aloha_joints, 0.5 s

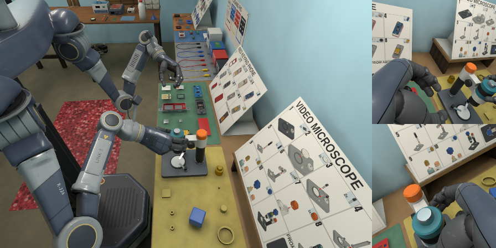R joints 50 51 -106 129 -8 -87 137, 460 -78 183, 55 56 -62, 71 -70 -1, 65, tips 15 7 125, 24 86 125, 7 87 125, -10 41 63, -21 39 58. L joints 2 29 33 111 56 -116 15, 441 157 252, -11 -81 -57, -99 13 -1, 30, tips 15 -24 124, 24 -69 125, 6 -69 125, -10 -40 66, -22 -39 60. Torso joints 588. Base. Camera 461 -567 739, 5 70 -71, 100 -6 1
[0.028, 0.504, 0.573, 1.944, 0.973, -2.023, 0.267, 0.31, 0.015, -0.024, 0.124, 0.024, -0.069, 0.125, 0.006, -0.069, 0.125, -0.010, -0.040, 0.066, -0.022, -0.039, 0.060, 0.877, 0.888, -1.852, 2.252, -0.145, -1.511, 2.394, 0.67, 0.015, 0.007, 0.125, 0.024, 0.086, 0.125, 0.007, 0.087, 0.125, -0.010, 0.041, 0.063, -0.021, 0.039, 0.058, 0.588, 0.000, 0.000, 0.000]

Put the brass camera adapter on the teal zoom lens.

[0.027, 0.504, 0.573, 1.945, 0.973, -2.023, 0.268, 0.31, 0.015, -0.024, 0.124, 0.023, -0.070, 0.125, 0.006, -0.069, 0.125, -0.010, -0.041, 0.066, -0.021, -0.039, 0.060, 0.932, 0.906, -1.855, 2.324, -0.120, -1.533, 2.371, 0.67, 0.015, 0.008, 0.125, 0.024, 0.086, 0.125, 0.007, 0.087, 0.125, -0.010, 0.040, 0.066, -0.021, 0.039, 0.060, 0.588, 0.000, 0.000, 0.000]
